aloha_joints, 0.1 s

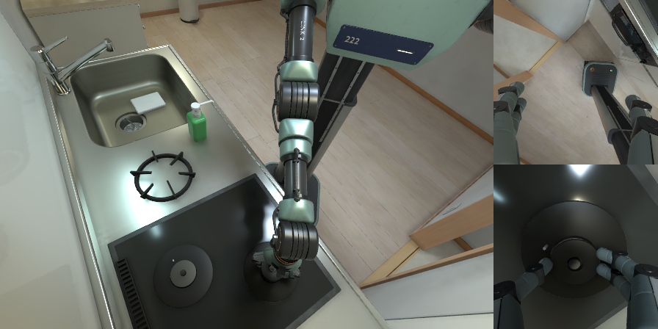R joints 47 -11 32 -7 -80 -81, 625 -122 888, 0 1 -100, 0 100 1, 57, tips 0 -39 145, 12 35 147, -12 35 147. L joints 14 125 138 -55 76 -51, 314 327 1286, 0 0 -100, 0 -100 0, 126, tips 0 75 145, 12 -74 147, -12 -74 147. Torso joints 849. Camera 800 -234 1574, -58 -4 -81, -22 97 10
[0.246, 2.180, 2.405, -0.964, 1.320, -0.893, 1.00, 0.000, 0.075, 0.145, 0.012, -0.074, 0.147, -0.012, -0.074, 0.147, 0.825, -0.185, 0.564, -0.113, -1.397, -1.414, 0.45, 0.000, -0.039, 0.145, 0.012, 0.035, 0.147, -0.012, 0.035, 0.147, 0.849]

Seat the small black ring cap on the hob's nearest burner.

[0.246, 2.180, 2.405, -0.964, 1.320, -0.893, 1.00, 0.000, 0.075, 0.145, 0.012, -0.074, 0.147, -0.012, -0.074, 0.147, 0.826, -0.185, 0.559, -0.113, -1.392, -1.414, 0.33, 0.000, -0.027, 0.143, 0.012, 0.025, 0.145, -0.012, 0.025, 0.145, 0.849]
